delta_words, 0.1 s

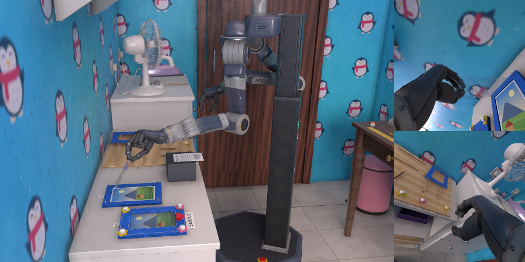R 49 507 1817, -25 97 4, -96 -25 15, 31, tips 15 24 124, 24 70 126, 6 69 125, -10 40 66, -21 39 60. L -225 494 1152, -48 61 -63, 79 61 -1, 0, tips 15 -41 123, 24 -53 125, 5 -53 125, -10 -43 56, -22 -42 51. Base. Camera 640, 0 33 94, 100 0 0

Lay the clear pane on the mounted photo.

R right 0t500500500m500500500r499500500l501500500 L left 5 down 9 ccw 1t501489496i498508497m500508496r500500500l500500500 B500500500
